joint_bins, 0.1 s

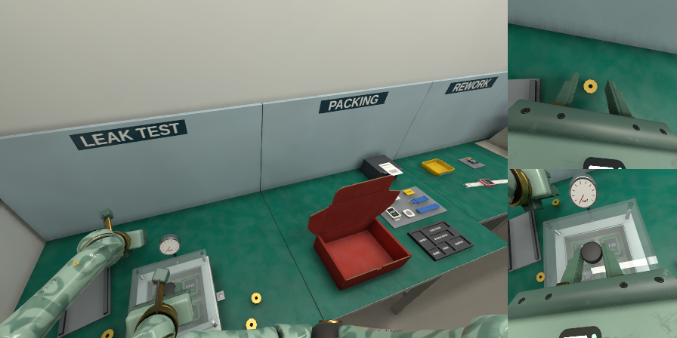R joints 23 -7 -72 93 8 -110 -75, 384 96 129, 72 0 -69, -1 -100 0, 31. L joints 40 22 -48 64 32 -49 -133, 630 212 58, 67 -7 -74, -9 -100 1, 46. Torso joints 430. Base. Camera 119 -27 678, 74 -25 -63, -32 -95 0

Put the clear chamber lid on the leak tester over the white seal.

128 128 128 127 128 129 128 47 128 128 128 128 128 128 128 107 128 128 128 128
